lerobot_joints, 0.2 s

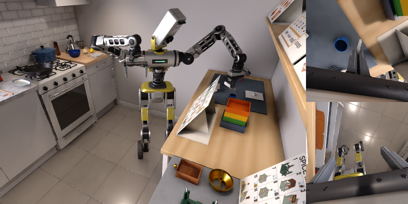R joints 137 43 -106 107 -54 97 -119, 364 -173 1185, 0 0 -100, 0 -100 0, 110. L joints 12 131 -36 107 -53 65 4, 284 515 1045, -1 0 -100, 23 -97 0, 3. Torso joints 428. Base. Camera 1391 -141 1632, -84 6 -53, 7 100 0
{"right_j1.pos": 136.8, "right_j2.pos": 43.4, "right_j3.pos": -106.0, "right_j4.pos": 106.6, "right_j5.pos": -53.6, "right_j6.pos": 97.3, "right_j7.pos": -119.3, "right_grip.pos": 100, "left_j1.pos": 12.3, "left_j2.pos": 130.9, "left_j3.pos": -35.6, "left_j4.pos": 106.6, "left_j5.pos": -53.5, "left_j6.pos": 64.9, "left_j7.pos": 4.1, "left_grip.pos": 3, "t1.pos": 427.7, "forward.pos": 0.0, "left.pos": 0.0, "turn_left.pos": 0.0}

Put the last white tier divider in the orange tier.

{"right_j1.pos": 136.7, "right_j2.pos": 43.5, "right_j3.pos": -106.1, "right_j4.pos": 106.6, "right_j5.pos": -53.6, "right_j6.pos": 97.3, "right_j7.pos": -119.4, "right_grip.pos": 100, "left_j1.pos": -3.1, "left_j2.pos": 131.4, "left_j3.pos": -20.5, "left_j4.pos": 97.0, "left_j5.pos": -48.2, "left_j6.pos": 67.1, "left_j7.pos": 19.4, "left_grip.pos": 0, "t1.pos": 427.9, "forward.pos": 0.0, "left.pos": 0.0, "turn_left.pos": 0.0}
